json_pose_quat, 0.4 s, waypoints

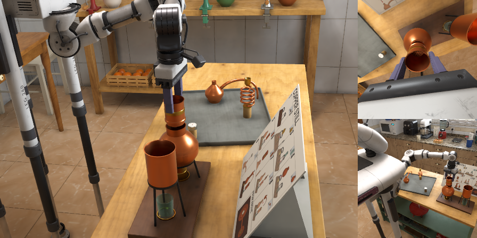R 714 -233 1080, 0 0 -100, -1 -100 0, 57. Base. Camera 1115 -1192 1592, -33 81 -48, 94 34 -6
{"arm": {"position": [0.714, -0.233, 1.080], "rotation": [0.000, -1.000, 0.004, 0.002], "gripper": 0.057}, "base": [0.000, 0.000, 0.000]}

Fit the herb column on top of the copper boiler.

{"arm": {"position": [0.714, -0.234, 1.064], "rotation": [0.000, -1.000, 0.004, 0.004], "gripper": 0.046}}
